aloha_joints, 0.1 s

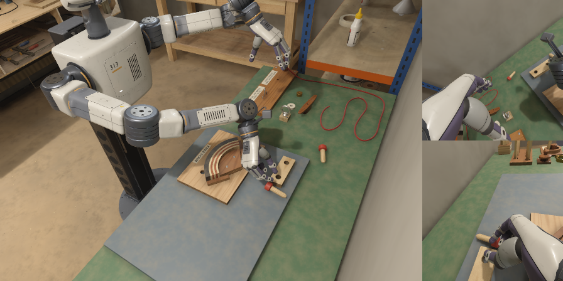R joints 88 2 -104 61 -129 88 -8, 729 -38 70, 66 14 -74, 1 -98 -18, 6, tips 15 32 125, 15 62 125, 6 44 74, -10 40 66, -22 39 59. L joints 90 46 -58 102 66 -98 47, 585 220 298, 0 0 -100, -100 0 0, 96, tips 15 12 123, 21 -106 124, 4 -106 125, -13 -107 122, -28 -104 102. Torso joints 695. Base. Camera 950 -604 831, -44 56 -70, 84 54 -10
[1.567, 0.798, -1.013, 1.779, 1.154, -1.711, 0.826, 1.00, 0.015, 0.012, 0.123, 0.021, -0.106, 0.124, 0.004, -0.106, 0.125, -0.013, -0.107, 0.122, -0.028, -0.104, 0.102, 1.532, 0.032, -1.823, 1.060, -2.259, 1.534, -0.139, 0.07, 0.015, 0.032, 0.125, 0.015, 0.062, 0.125, 0.006, 0.044, 0.074, -0.010, 0.040, 0.066, -0.022, 0.039, 0.059, 0.695, 0.000, 0.000, 0.000]

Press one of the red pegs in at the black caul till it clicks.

[1.567, 0.798, -1.013, 1.780, 1.154, -1.711, 0.827, 1.00, 0.015, 0.012, 0.123, 0.021, -0.106, 0.124, 0.004, -0.106, 0.125, -0.013, -0.107, 0.122, -0.028, -0.104, 0.102, 1.515, 0.034, -1.835, 1.060, -2.271, 1.516, -0.130, 0.07, 0.015, 0.031, 0.125, 0.015, 0.063, 0.125, 0.006, 0.044, 0.074, -0.010, 0.040, 0.066, -0.022, 0.039, 0.059, 0.695, 0.000, 0.000, 0.000]
